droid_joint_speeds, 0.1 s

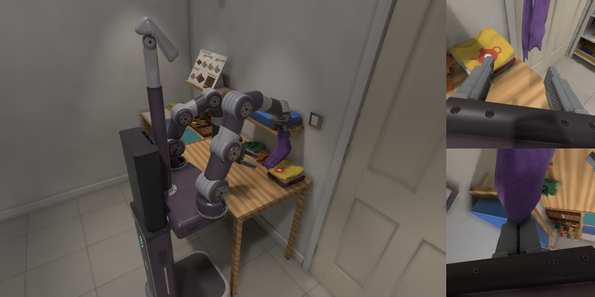R joints -7 23 -17 108 47 35 -106, 552 -37 417, 54 49 -69, -84 29 -46, 7. L joints -7 21 34 123 -32 -67 168, 467 25 203, 72 -59 -37, -68 -70 -20, 73. Torso joints 682. Base. Camera -328 -836 951, 48 72 -50, 84 -55 2

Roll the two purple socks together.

[0.09, 0.17, 0.00, -0.20, 0.10, 0.31, -0.36, 0.93, 0.17, -0.01, -0.20, -0.02, -0.56, 0.24, 0.32, 0.19, 0.000, 0.000, 0.000, 0.00]
